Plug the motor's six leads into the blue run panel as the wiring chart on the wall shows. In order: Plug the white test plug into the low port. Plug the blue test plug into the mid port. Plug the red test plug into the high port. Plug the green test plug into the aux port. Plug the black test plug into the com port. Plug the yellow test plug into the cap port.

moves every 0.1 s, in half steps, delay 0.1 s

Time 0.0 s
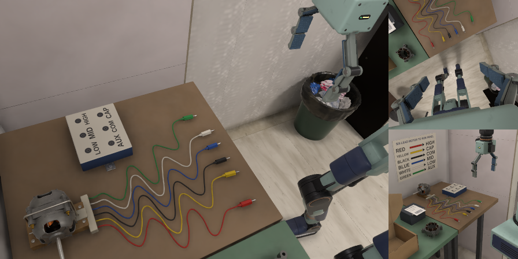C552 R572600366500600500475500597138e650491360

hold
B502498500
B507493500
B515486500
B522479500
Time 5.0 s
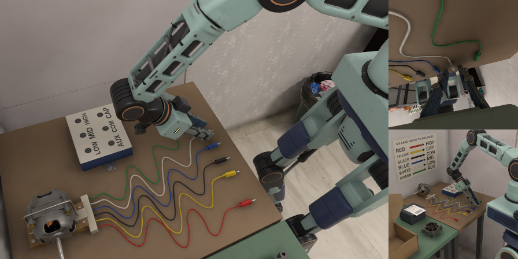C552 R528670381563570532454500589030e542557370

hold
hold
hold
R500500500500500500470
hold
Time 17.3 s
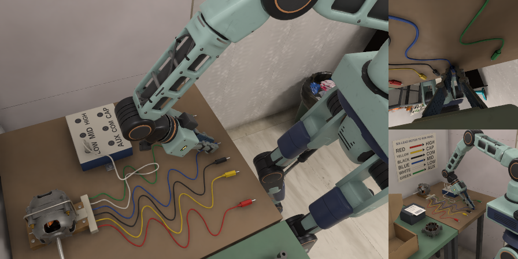C552 R532670370563571532454500589012e543555365

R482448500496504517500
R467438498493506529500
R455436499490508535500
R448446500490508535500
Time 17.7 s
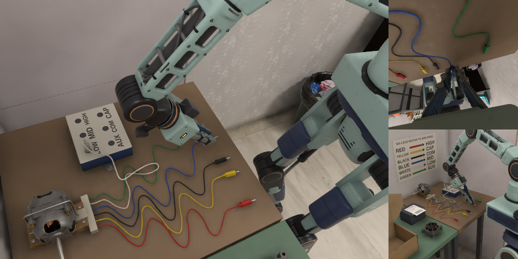C552 R527659370552581527457497590014e550537369

R442456499490508535500
R441460497490508535500
R438464497490506537500
R436470499490506537500
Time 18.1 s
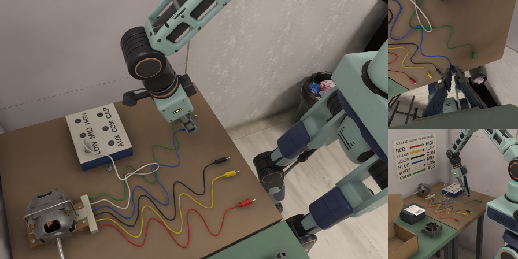C552 R514649370530594518464494593012e557524373

R435474500490508537500
R432478500490508537500
R432480500490508537500
R433484498488508536500
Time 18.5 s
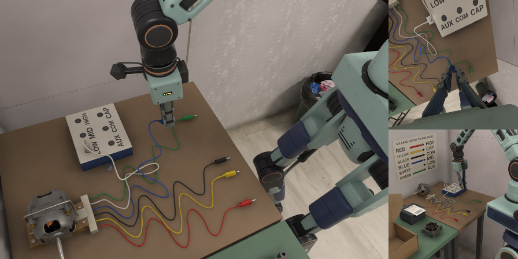C552 R500644370504599510471492595012e563517376

R432486500490508537500
R432490500490506537500
R431492498490506537500
R432496500490508537500
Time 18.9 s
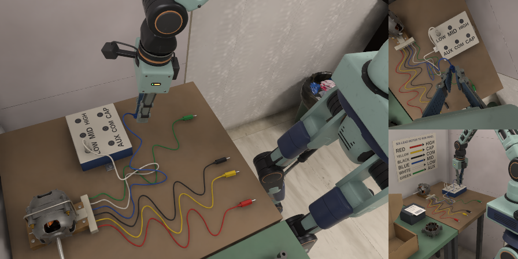C552 R485642370477597503479492598012e565514378

R433502498490508537500
R433506498490508537500
R436512499491508536500
R436518499491506536500
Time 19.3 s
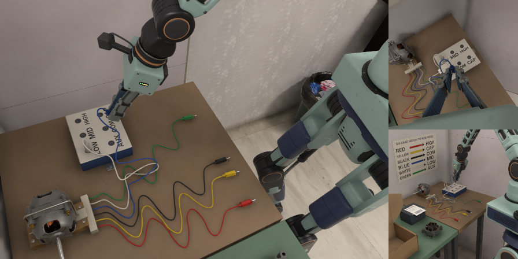C552 R470642370452588498487495599012e562517376

R442528499490506535500
R449534501490506532500
R462542498494504524500
R472550497497502513500
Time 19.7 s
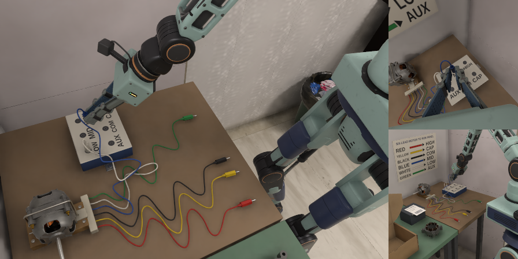C552 R458648370432573495492500600012e555527374

R486540499
R494528499
R500512500
hold
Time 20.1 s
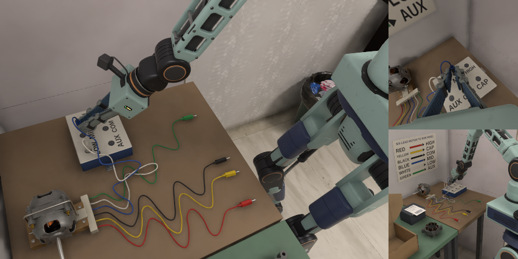C552 R455656370430571495493500600012e552532373

hold
hold
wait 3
R502504499496500511500
R502506499495500519500
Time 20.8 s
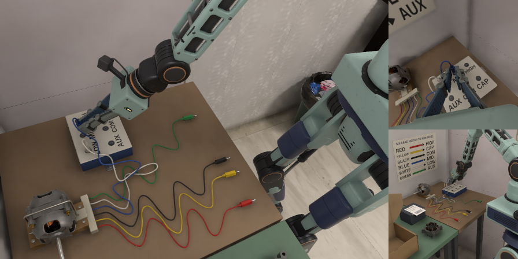C552 R455656370428569494493500600012e551533373

R503508500
R502506499499500506500
R503510500e497510490
R501514502
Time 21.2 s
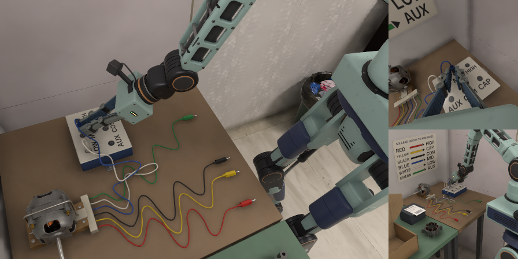C552 R456658370423564494493501600012e550535372

R500516500
R502516499
R503520500
R503524500500500497500
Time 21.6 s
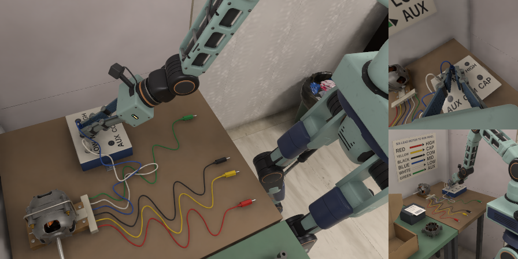C552 R456660370423563494493501600012e549538371

R504522499
R506526501
hold
hold
